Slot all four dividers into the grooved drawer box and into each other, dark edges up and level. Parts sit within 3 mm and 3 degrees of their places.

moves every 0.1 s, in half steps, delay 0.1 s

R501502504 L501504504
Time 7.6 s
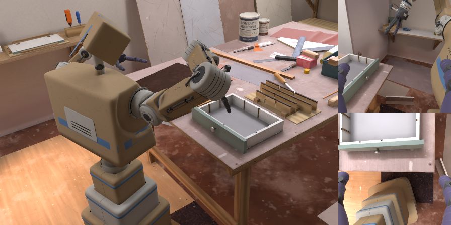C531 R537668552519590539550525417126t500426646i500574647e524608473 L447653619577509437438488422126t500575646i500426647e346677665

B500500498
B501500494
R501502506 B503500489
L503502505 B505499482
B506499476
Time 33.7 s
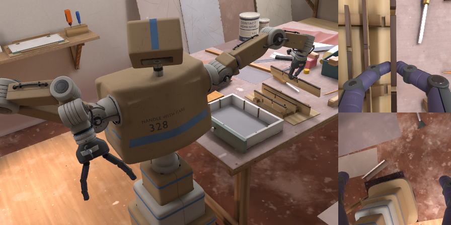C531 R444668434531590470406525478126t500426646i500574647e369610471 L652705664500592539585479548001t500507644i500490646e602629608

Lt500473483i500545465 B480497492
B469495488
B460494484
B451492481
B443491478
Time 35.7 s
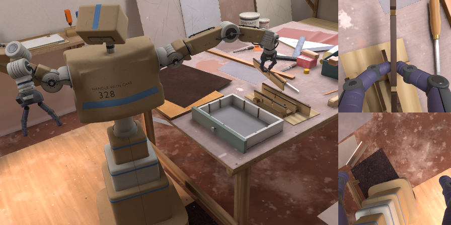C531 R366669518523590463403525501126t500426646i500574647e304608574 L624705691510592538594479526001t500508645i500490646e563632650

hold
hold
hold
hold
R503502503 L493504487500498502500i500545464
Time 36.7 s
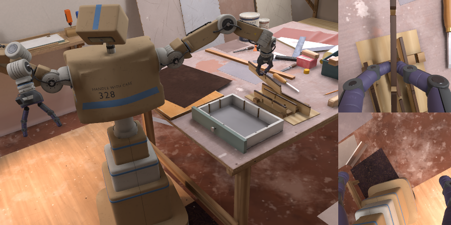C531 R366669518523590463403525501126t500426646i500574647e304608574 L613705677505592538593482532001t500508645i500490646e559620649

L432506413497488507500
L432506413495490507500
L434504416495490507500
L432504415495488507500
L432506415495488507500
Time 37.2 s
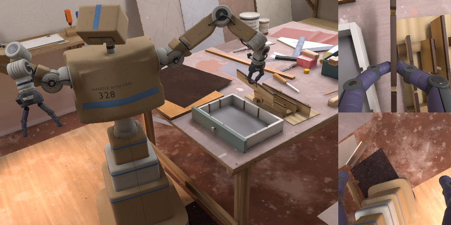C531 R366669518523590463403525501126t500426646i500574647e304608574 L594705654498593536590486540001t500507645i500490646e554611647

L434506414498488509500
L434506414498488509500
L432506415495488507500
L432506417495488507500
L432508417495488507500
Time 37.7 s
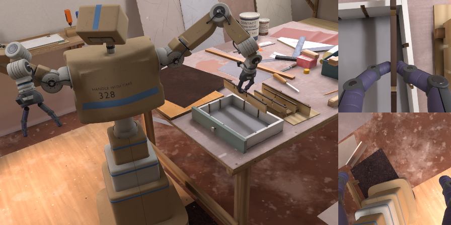C531 R365669518523590463403525501126t500426646i500574647e304608575 L575706629490593534586491550001t500507645i500490646e554610642

L434508416495488507500e503496458
L435510418495488507500e502498454
L447518434495490507500t500474484i500546463e505504456
L459528452
L476532473497496505500
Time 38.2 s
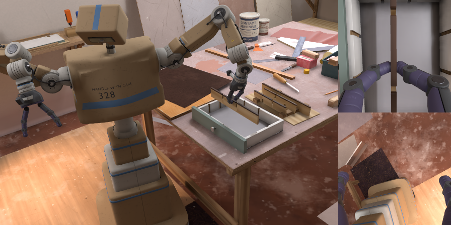C531 R366669518523590463403525501126t500426646i500574647e304608575 L561709612485594532583494555001t500508645i500490646e556611634

L492530490497496503500
L500522498
L502514502
hold
L503502503
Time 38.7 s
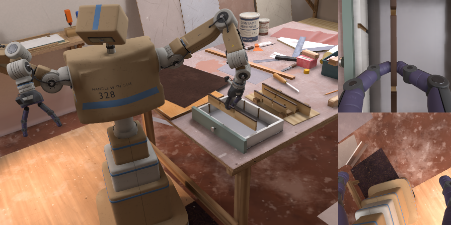C531 R366669518523590463403525501126t500426646i500574647e304608575 L560713610484594530582496557001t500508645i500490646e558615633

hold
hold
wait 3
L504502507
L506502507
hold
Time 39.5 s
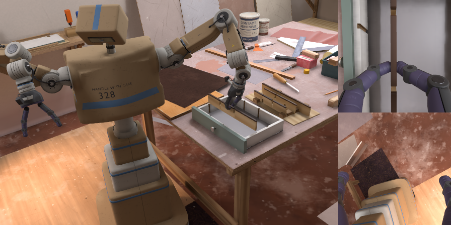C531 R366669518523590463403525501126t500426646i500574647e304608575 L560713611483594530582496557001t500508645i500490646e558615633

L503502503
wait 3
L502504502
L500506500
L500508500i500546462
L503510503
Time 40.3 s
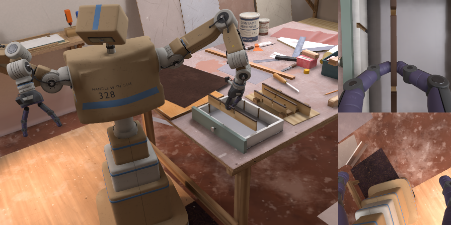C531 R366669518523590463403525501126t500426646i500574647e304608575 L560714610484594530582496557001t500508645i500490646e558615632

L503512503
L503512503
L503512503
L503510503
hold
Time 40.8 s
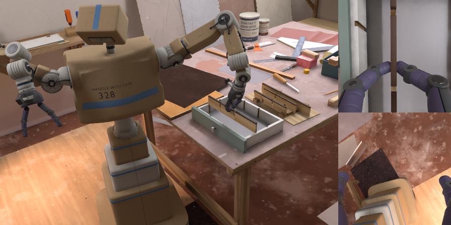C531 R366669518523590463403525501126t500426646i500574647e304608575 L560717610483594530582496557001t500508645i500490646e559617632

hold
L501502504
hold
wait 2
L503504503
L503506503
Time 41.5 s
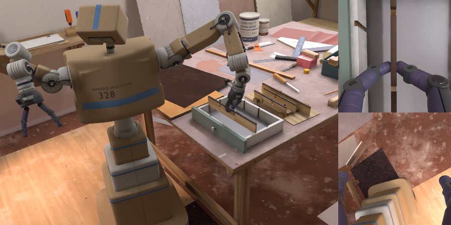C531 R366669518523590463403525501126t500426646i500574647e304608575 L560717611483594530582496557001t500508645i500490646e559617632

L503508503
L503510503
L503514503
L502514502t500475485i500546461
L502514502
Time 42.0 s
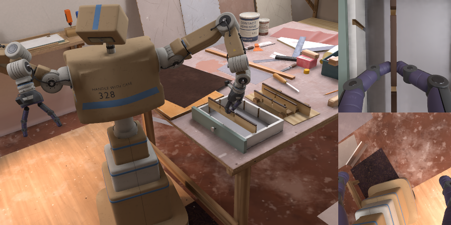C531 R366669518523590463403525501126t500426646i500574647e304608575 L560720610483594530582496557001t500508645i500490646e560618631

L503512503
L503512503
L501514504
L501514504
L503514503
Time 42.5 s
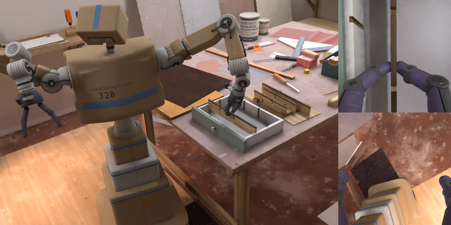C531 R366669518523590463403525501126t500426646i500574647e304608575 L560723610483594530582496557001t500508645i500490646e561620630

L503514503
L503514503
L503512503
L503512503
L503512503
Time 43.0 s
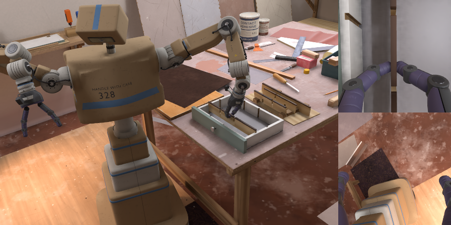C531 R366669518523590463403525501126t500426646i500574647e304608575 L560726611483594530582496557001t500508645i500490646e562622629

L502514502
L503514503
L501514504
L501512504
L503512503
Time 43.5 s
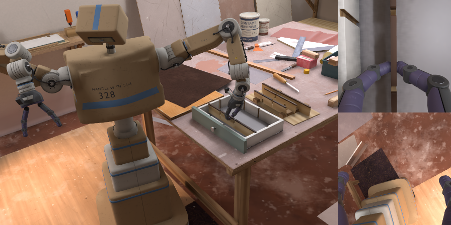C531 R366669518523590463403525501126t500426646i500574647e304608575 L560729611483594530582496557001t500508645i500490646e562624628

L503510503
L502506502
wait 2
L503502503
hold
Lt500484492i500532479
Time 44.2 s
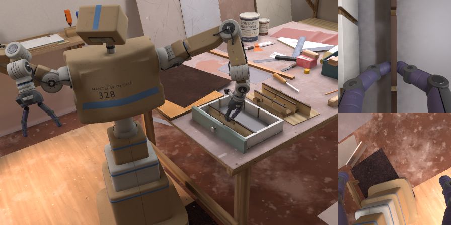C531 R366669518523590463403525501126t500426646i500574647e304608575 L560730610483594530582496557002t500508645i500490646e562625628

Lt500497499i500506498
Lt500502500i500499500
Lt500503500i500497500
Lt500505500i500495500
Lt500506500i500495499
Lt500505501i500497500
L503494503
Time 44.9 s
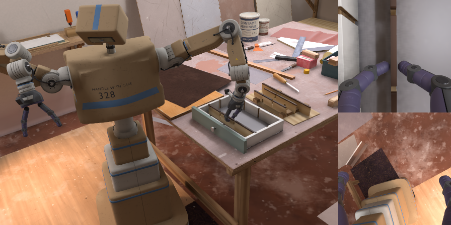C531 R366669518523590463403525501126t500426646i500574647e304608575 L560730611483594530582496557016t500516645i500484646e562625628

L503474503
L508454507498500498500
L520440518495500495500
L542442534488502490500
L567460553481504486500e476464575
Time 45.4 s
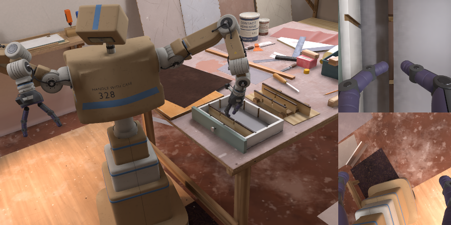C531 R366669518523590463403525501126t500426646i500574647e304608575 L563720612486595527582496557017t500517646i500483647e559618638

L582482564478504482500
L589494568475504479500
L591500568472506477500
L594502572472506477500
L589502570472506477500
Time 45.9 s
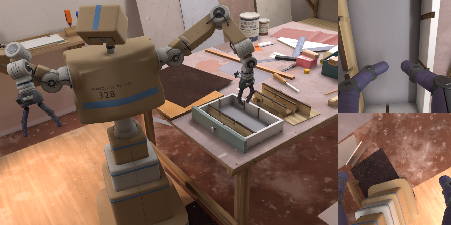C531 R366669518523590463403526501126t500426646i500574647e304608574 L585716628503600505584495554017t500517646i500483647e552615660

L591504570472506477500
L593504570472506477500
L593504568471506478500
L593504570471506478500
L593504570471506478500
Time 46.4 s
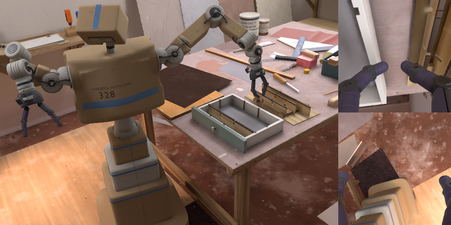C531 R366669518523590463403526501126t500426646i500574647e304608574 L610716646522595477586492551017t500517646i500483647e548622674

L590506566471506480500
L583510560473504481500
L573516553478504484500
L554524539485502489500
L536526525492500492500
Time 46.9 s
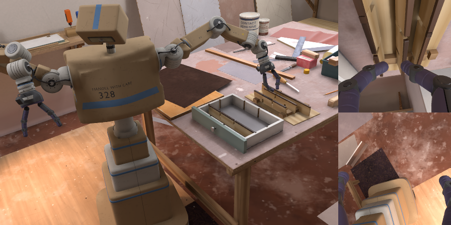C531 R366669518523590463403526501126t500426646i500574647e304608574 L628717658533585458587491548017t500517646i500483647e552640677

L519520514
hold
hold
L506506507
L507510505498500500500
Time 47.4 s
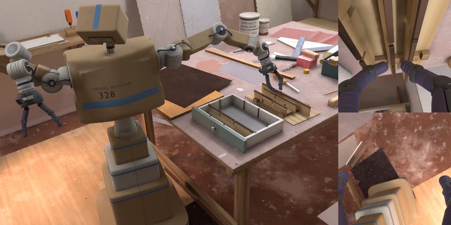C531 R366669518523590463403526501126t500426646i500574647e304608574 L631719660535583456586489549017t500517646i500483647e552643677

L509518502
L510530498
L511542494
L511546494
L510538498
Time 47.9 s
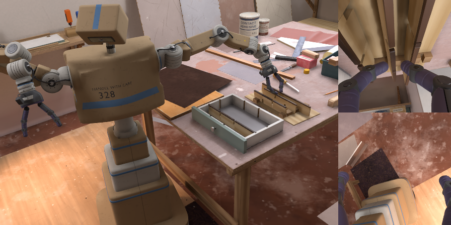C531 R366669518523590463403525501126t500426646i500574647e304608574 L632725658535582456587490549017t500517646i500483647e554648675

L508528500
L506522501
L504520501
L505518503
L505514505
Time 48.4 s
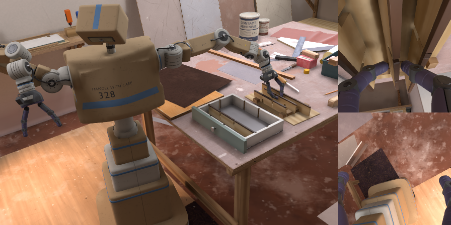C531 R366669518523590463403526501126t500426646i500574647e304608574 L632729656535583456587490549017t500517646i500483647e555650675

hold
L505510505
hold
hold
hold
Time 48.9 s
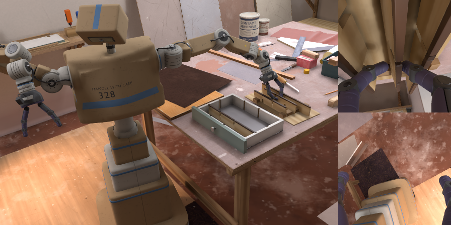C531 R366669518523590463403525501126t500426646i500574647e304608574 L631729656535583456587490549017t500517646i500483647e555650675

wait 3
Lt500495500i500505500
hold
Lt500495500i500505500
Lt500495500i500506500
Lt500495500i500506500
Lt500496498i500507497
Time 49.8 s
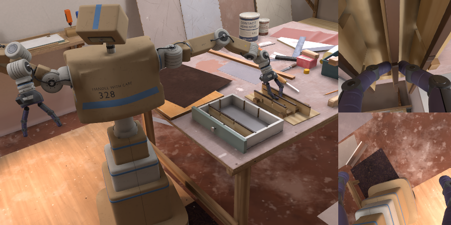C531 R366669518523590463403525501126t500426646i500574647e304608574 L631729656535583456587490549006t500511646i500489647e555650675

Lt500484491i500524486
Lt500474483i500539472
L508504507t500470480i500543467
L508492507
L506474507t500471481
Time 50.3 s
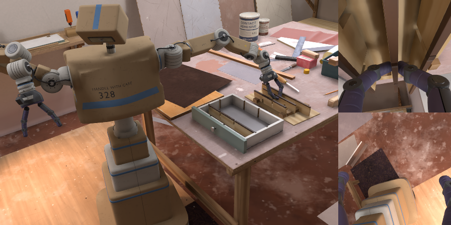C531 R366669518523590463403525501126t500426646i500574647e304608574 L631728656535583456587490549001t500508645i500491646e554649675

L506450507i500543467
L501428506498502500500
L494414501498508500500
L483420498498514500500
L465450491498526500500
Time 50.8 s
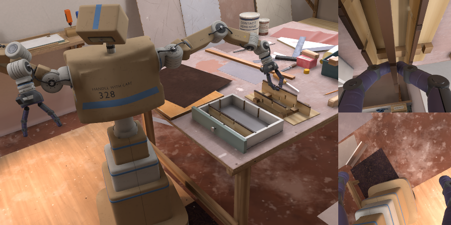C531 R366669518523590463403525501126t500426646i500574647e304608574 L630711656534583455588489546001t500508645i500491646e551635677

L448478487498534500500
L442496486498538500500
L442502486498540500500
L442506486498540502500
L442506486498540502500
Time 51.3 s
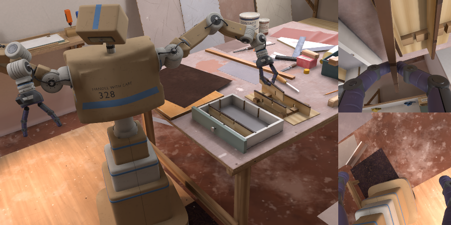C531 R366669518523590463403525501126t500426646i500574647e304608574 L615706651518582446598489517001t500508645i500490646e546628679

L444506486498538502500
L442506486498540502500
L442506486498540502500
L443506484498538500500
L443506484500538500500
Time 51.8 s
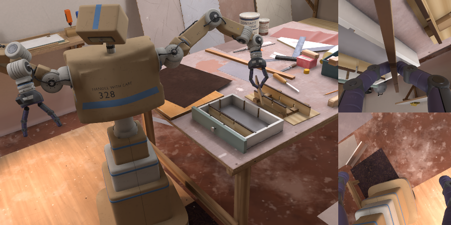C531 R366669518523590463403525501126t500426646i500574647e304608574 L599706646498582443598490483001t500508645i500490646e545623678

L443504484500538502500
L443504484498538502500
L441504484498540502500
L441504484500540500500
L443504484500538500500
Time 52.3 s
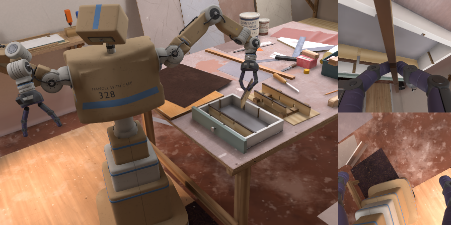C531 R366669518523590463403525501126t500426646i500574647e304608574 L582707641479582448586491450001t500508645i500490646e545616672

L443506484500538502500
L443506484498538502500
L443508484498538502500
L448512485500534500500
L456518487500528500500
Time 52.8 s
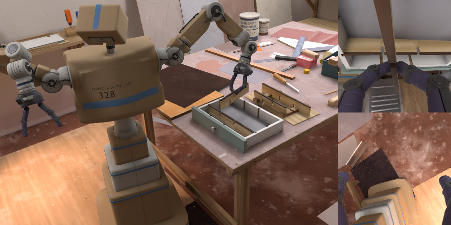C531 R366669518523590463403525501126t500426646i500574647e304608574 L566708636462582458565491424001t500508645i500490646e547609663

L467524491500522502500
L485528497500512502500
L496528501
L502520502498502500500
L503512503
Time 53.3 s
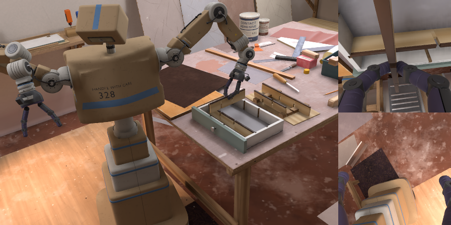C531 R366669518523590463403525501126t500426646i500574647e304608574 L560713634457582464554491416001t500508645i500490646e550611659

L503506503500500500500
hold
hold
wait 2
L502504502502500502500t500472483i500544466
L505504497507504505500
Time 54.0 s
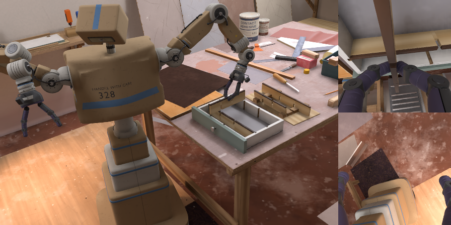C531 R366669518523590463403525501126t500426646i500574647e304608574 L560714634457582464554492416001t500508645i500490646e550611659

L507506494511506506500
L506508499
L502510502
L503512503
L503514503
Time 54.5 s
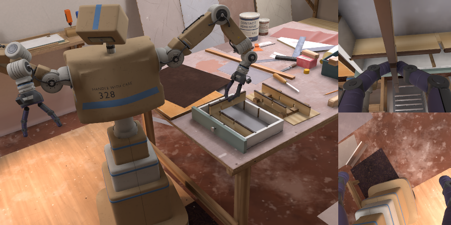C531 R365669518523590463403525501126t500426646i500574647e304608574 L560716633453583470552498414001t500508645i500491646e552612655

L505514503
L502512502
L502508502
hold
hold
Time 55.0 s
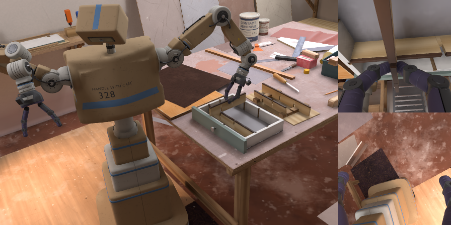C531 R366669518523590463403525501126t500426646i500574647e304608574 L561717633453583470552498414001t500508645i500491646e553614655

hold
L503504503
L503506503
L503510503
L503514503
L503514503
L503514503
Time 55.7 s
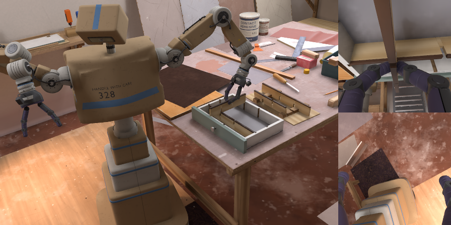C531 R366669518523590463403525501126t500426646i500574647e304608574 L561719633453583470552498414001t500508645i500491646e554615655

L503514503
L503516503
L503516503
L503514503
L503514503
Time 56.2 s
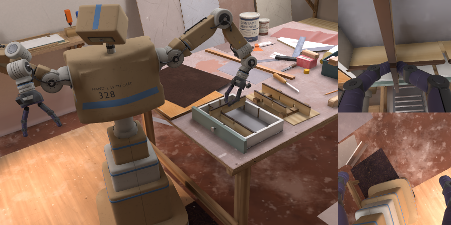C531 R366669518523590463403525501126t500426646i500574647e304608574 L561722633453583470552498414001t500508645i500491646e555617656

L503514503
L503516503
L502514502
L502514502
L503514503
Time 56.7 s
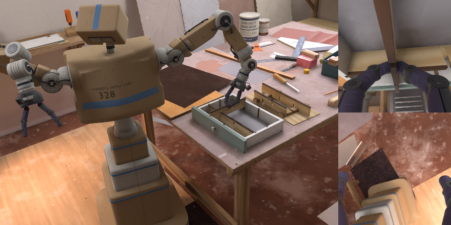C531 R366669518523590463403525501126t500426646i500574647e304608574 L561725633453583470552498414001t500508645i500491646e557620656

L503516503
L502516502
L502514502
L503514503
L503516503
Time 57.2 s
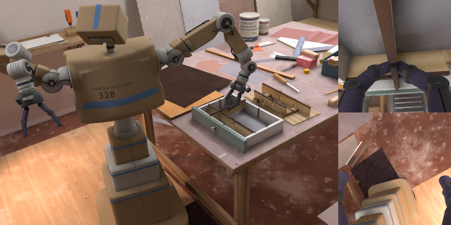C531 R366669518523590463403525501126t500426646i500574647e304608574 L561729633453583470552498414001t500508645i500491646e558622656

L503514503t500473483i500544465
L503512503
hold
L502506502
hold
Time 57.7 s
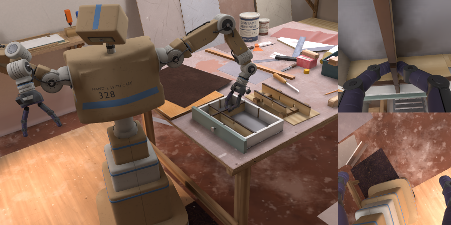C531 R366669518523590463403525501126t500426646i500574647e304608574 L561731633453583470552498414001t500508645i500491646e558624656

hold
L503502503t500475485i500541469
Lt500488494i500521489
Lt500501500i500500501
L502502502t500502500i500498500
Lt500504500i500496500
Li500497499
hold
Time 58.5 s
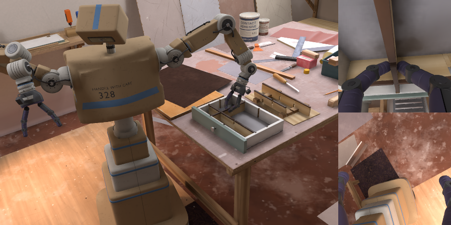C531 R366669518523590463403525501126t500426646i500574647e304608574 L561730633453583470552498414009t500513645i500487647e558624656

L503500503t500504500i500496500
L503482503t500504501i500496500
L505462503500498500500t500504501
L514446507500490498500
L525442513502480498500
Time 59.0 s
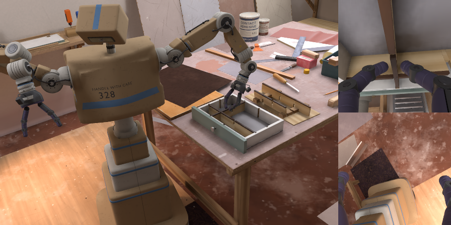C531 R366669518523590463403525501126t500426646i500574647e304608574 L562723634455584469554498416019t500518646i500482646e555618656

L539456518502470498500t500501500
L548476522503464497500
L552492523503460497500
L552498521503460497500
L550500522505460497500
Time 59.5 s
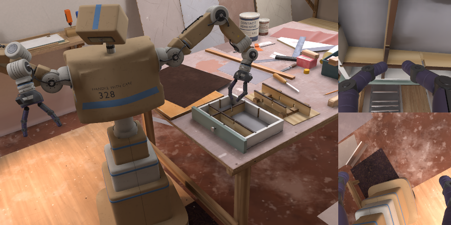C531 R366669518523590463403525501126t500426646i500574647e304608574 L572716638467586460575498434020t500518646i500482646e550616665

L550502522505460497500
L552502523505460497500
L552504523505460497500
L552504523506460499500
L552502521506460499500
